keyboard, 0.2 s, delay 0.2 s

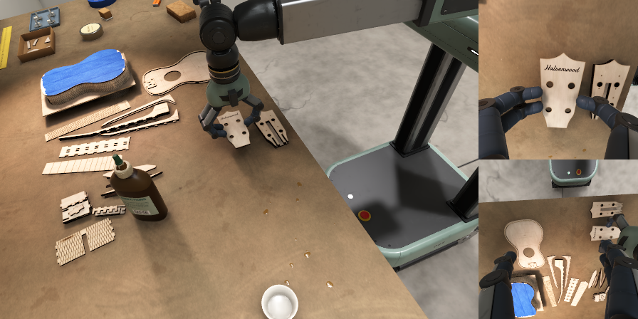R -110 335 695, 0 100 0, 35 0 -94, 126, tips 0 -75 146, 12 74 147, -12 74 147. L -68 525 520, 0 100 0, 94 1 34, 45, tips 0 33 131, 12 -29 131, -12 -28 131. Camera 561, -8 77 63, 99 11 0

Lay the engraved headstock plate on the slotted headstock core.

L> d10 w3 q1 x15
